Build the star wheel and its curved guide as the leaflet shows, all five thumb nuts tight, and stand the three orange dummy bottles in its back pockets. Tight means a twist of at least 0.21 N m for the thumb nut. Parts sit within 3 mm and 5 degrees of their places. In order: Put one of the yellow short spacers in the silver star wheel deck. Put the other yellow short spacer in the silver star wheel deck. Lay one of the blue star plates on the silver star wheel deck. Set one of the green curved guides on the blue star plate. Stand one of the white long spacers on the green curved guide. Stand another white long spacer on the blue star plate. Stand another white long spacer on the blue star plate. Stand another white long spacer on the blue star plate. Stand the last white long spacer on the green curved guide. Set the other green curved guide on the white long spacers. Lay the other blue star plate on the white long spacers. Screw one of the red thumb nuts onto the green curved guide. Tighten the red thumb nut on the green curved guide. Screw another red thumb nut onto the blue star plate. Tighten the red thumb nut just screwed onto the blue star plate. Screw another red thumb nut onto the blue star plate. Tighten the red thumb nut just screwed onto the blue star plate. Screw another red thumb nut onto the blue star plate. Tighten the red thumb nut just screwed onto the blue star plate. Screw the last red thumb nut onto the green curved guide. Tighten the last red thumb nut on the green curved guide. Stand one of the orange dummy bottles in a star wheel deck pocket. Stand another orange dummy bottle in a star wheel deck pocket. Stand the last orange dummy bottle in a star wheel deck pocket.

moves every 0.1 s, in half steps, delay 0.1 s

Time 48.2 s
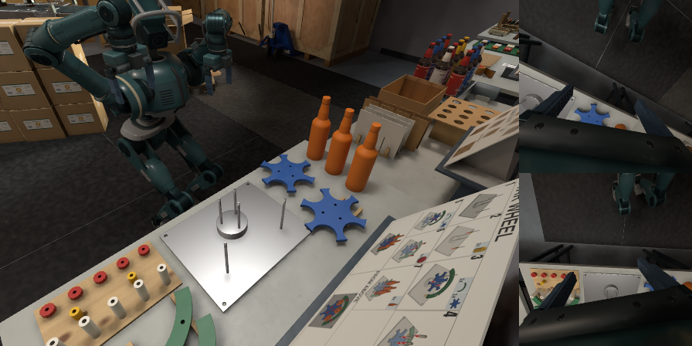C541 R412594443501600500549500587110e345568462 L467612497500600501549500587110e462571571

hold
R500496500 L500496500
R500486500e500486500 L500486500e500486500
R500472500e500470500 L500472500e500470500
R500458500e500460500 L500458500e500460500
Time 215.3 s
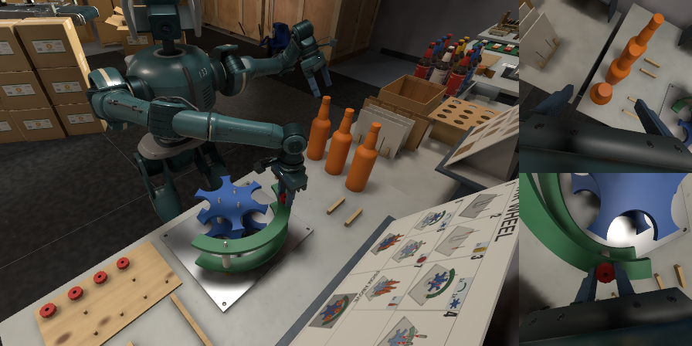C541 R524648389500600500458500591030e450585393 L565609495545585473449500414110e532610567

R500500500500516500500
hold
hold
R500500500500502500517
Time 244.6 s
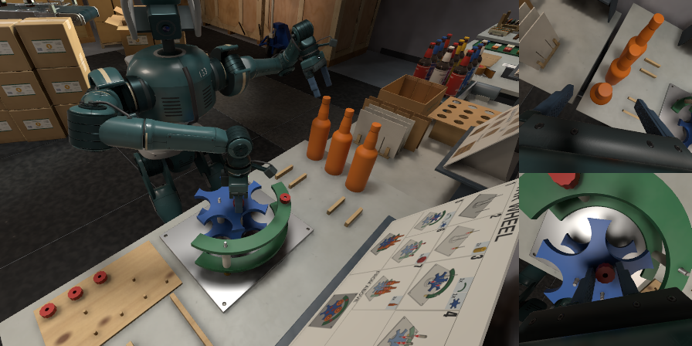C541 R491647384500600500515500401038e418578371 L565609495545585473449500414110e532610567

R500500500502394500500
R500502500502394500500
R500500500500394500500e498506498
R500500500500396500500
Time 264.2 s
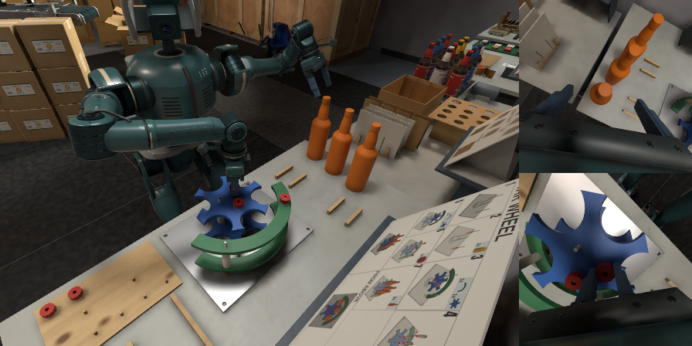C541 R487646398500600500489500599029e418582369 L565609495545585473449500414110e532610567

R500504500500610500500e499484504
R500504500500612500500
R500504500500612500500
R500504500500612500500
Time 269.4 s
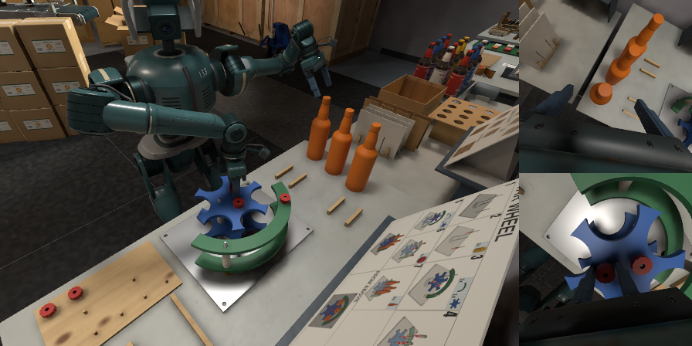C541 R487647398500600499534499406038e419570374 L565609495545585473449500414110e532610567

R500500500500396500500
R500500502500394500500
R500500500500394500500e501514496
R500500500500394500500
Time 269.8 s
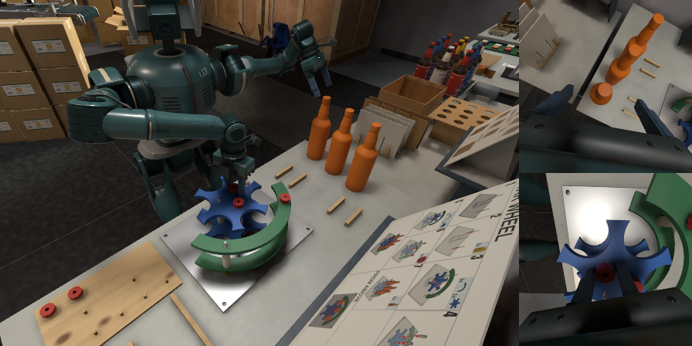C541 R487647398501600499585499448038e419575372 L565609495545585473449500414110e532610567

R500500500500396500500
R500500500500396500500
R500500500500394500500e501512496
R500500500500394500500
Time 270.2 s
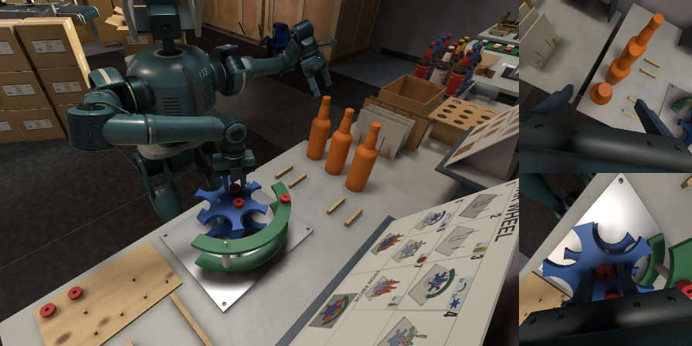C541 R487647398501600500594499533038e418578370 L565609495545585473449500414110e532610567

R500500500500394500500
R500500500500394500500
R500500500500402500500
R500500500498438500500e500502500
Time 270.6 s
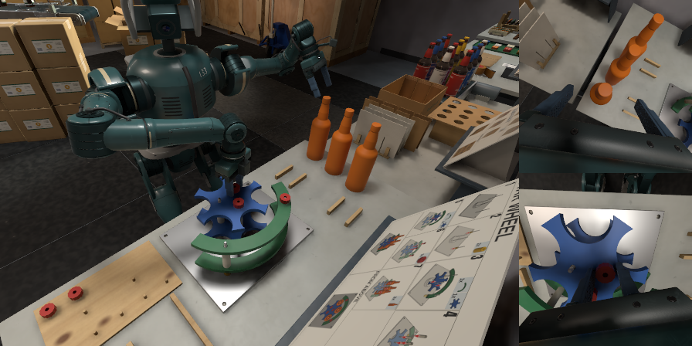C541 R487647398501600500543499590038e418581369 L565609495545585473449500414110e532610567

hold
hold
hold
R500500500500500500462
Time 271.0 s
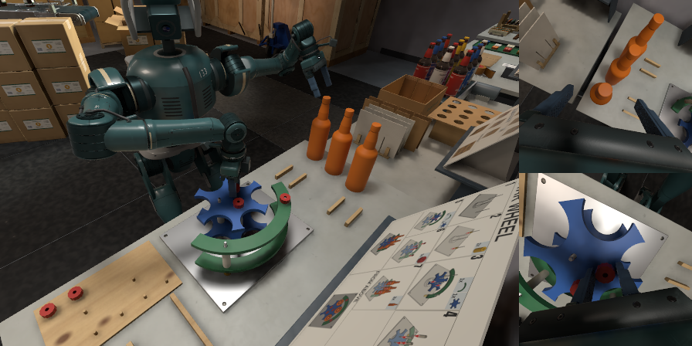C541 R487647398501600500517500599038e418582369 L565609495545585473449500414110e532610567

hold
hold
hold
R500500500500508500500
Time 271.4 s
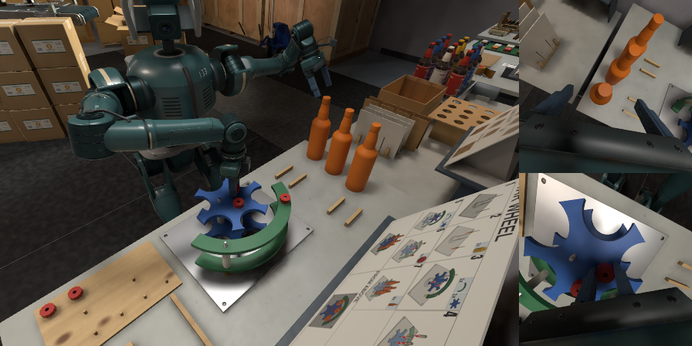C541 R487647398501600500517500599029e418582369 L565609495545585473449500414110e532610567

R500500500500544500500
R500500500502582500500
R500500500502602500500e501484504
R500500500500606500500
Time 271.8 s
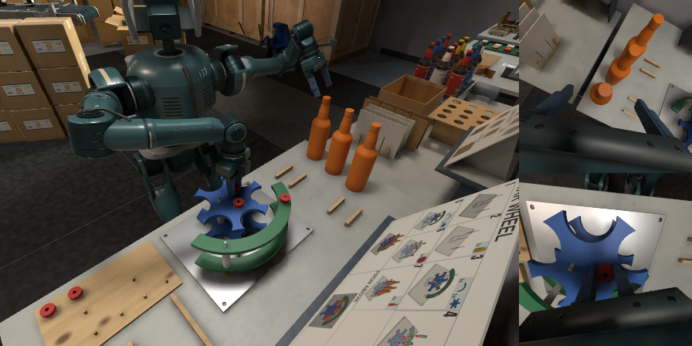C541 R487647398501600500555500584029e418581370 L565609495545585473449500414110e532610567

R500500500500606500500
R500500500502604500500
R500500500502604500500e501484506
R500500500500606500500
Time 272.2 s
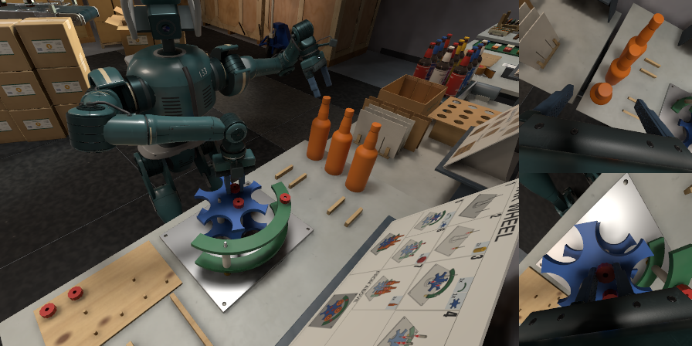C541 R487647398500600500595500530029e418578370 L565609495545585473449500414110e532610567

R500500500500606500500
R500500500500606500500
R500500500500606500500e501482506
R500500500500606500500
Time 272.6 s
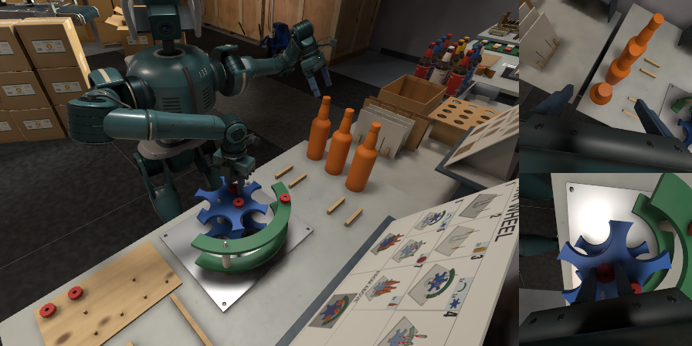C541 R487647398500600500589500454029e419575372 L565609495545585473449500414110e532610567

R500500500500606500500
R500500500500604500500e503478510
R500500500500604500500
R500500500500606500500
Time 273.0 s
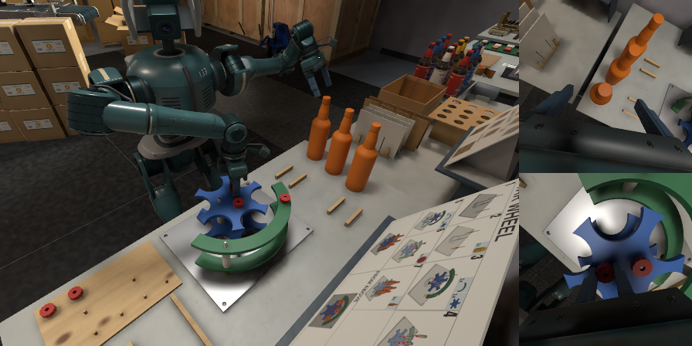C541 R487647398500600500521500402029e419570374 L565609495545585473449500414110e532610567

R500500500500606500500
R500500500500606500500e504474515
R500500500500606500500
R500500500500606500500
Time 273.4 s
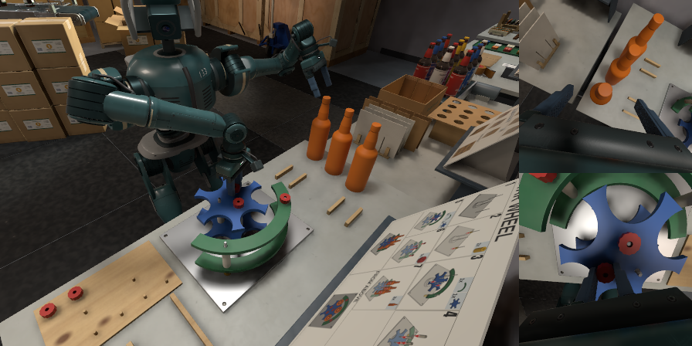C541 R487647398500600500445500416029e420566376 L565609495545585473449500414110e532610567

R500500500500604500500
R500502500500604500500e507472521
R500502500500606500500
R500502500500606500500
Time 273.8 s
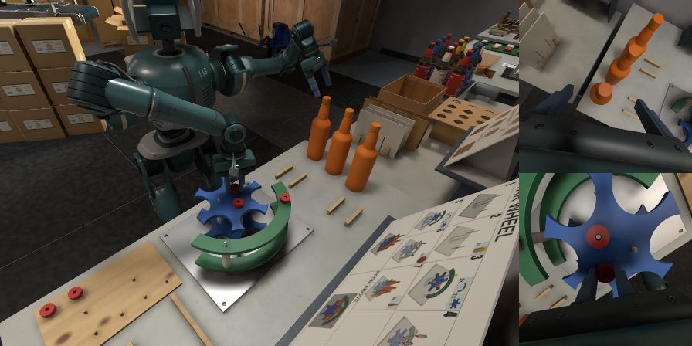C541 R487647398500600500405500470029e421560380 L565609495545585473449500414110e532610567

R500502500500606500500
R500502500500604500500
R500502500500604500500
R500502500500598502500
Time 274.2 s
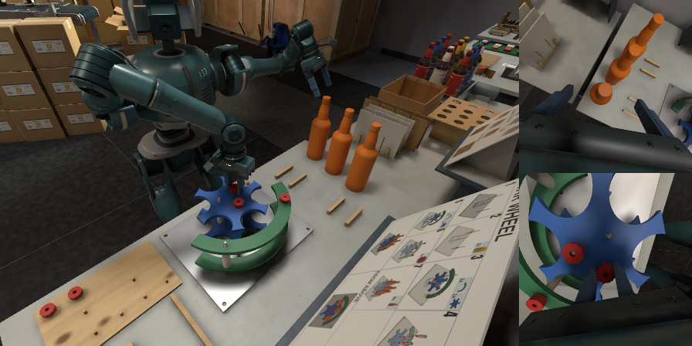C541 R487647398501600500416501554029e423555385 L565609495545585473449500414110e532610567

R500502500500562500500
R500502500500522500500
hold
R500500500500500500500
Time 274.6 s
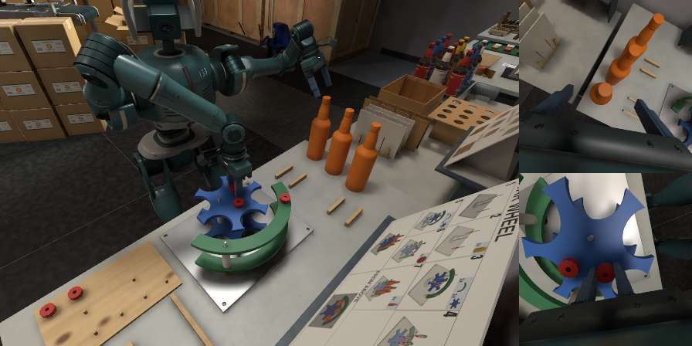C541 R487647398501600500442500581029e425551389 L565609495545585473449500414110e532610567

R500500500500500500510
R500500500500500500509
hold
hold
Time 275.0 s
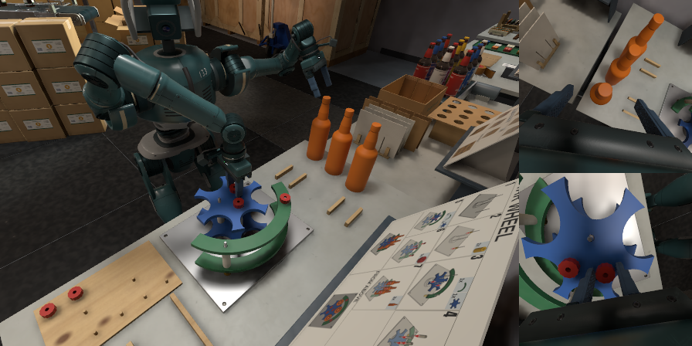C541 R487647398501600500442501582038e425551389 L565609495545585473449500414110e532610567

R500500500500492500500
R500500500500456500500
R500500500500416500500
R500502500500398500500
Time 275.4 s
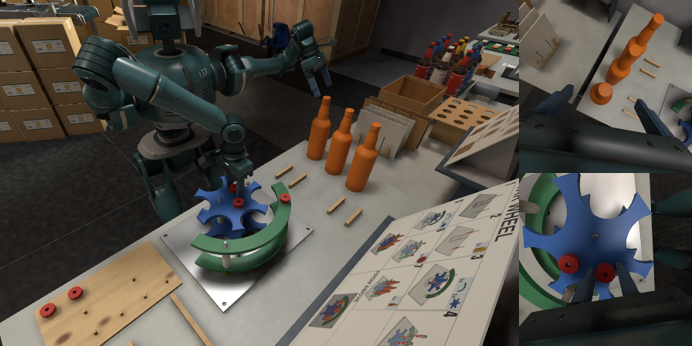C541 R487647398501600500432501573038e424552388 L565609495545585473449500414110e532610567

R500500500500396500500
R500500500500396500500
R500500498500394500500e493524479
R500500500500394500500
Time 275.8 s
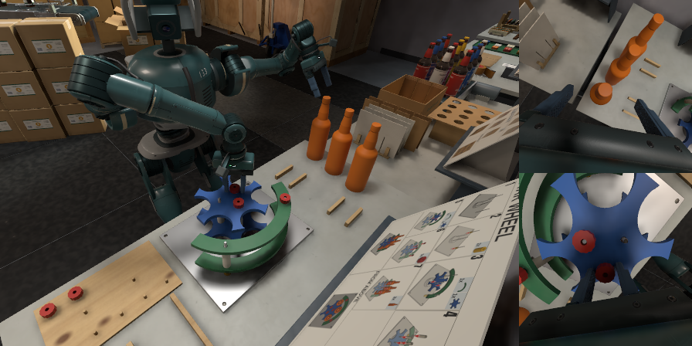C541 R487647398500600500400500495038e422558382 L565609495545585473449500414110e532610567

R500500500500396500500
R500500500500396500500
R500500500500394498500
R500500500500394498500
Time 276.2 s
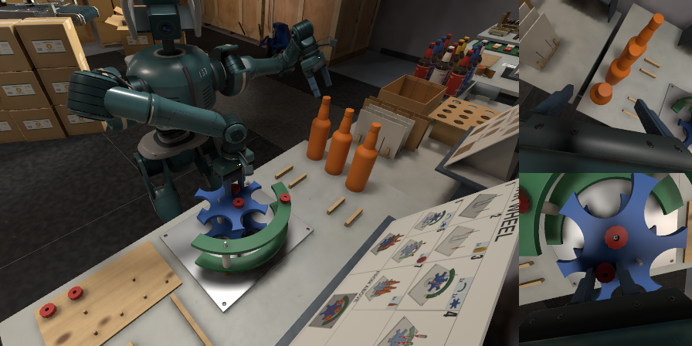C541 R487647398500600500426500433038e421564377 L565609495545585473449500414110e532610567

R500500500500394500500e497518490
R500502500500396500500
R502500500500396500500
R500500500500394500500
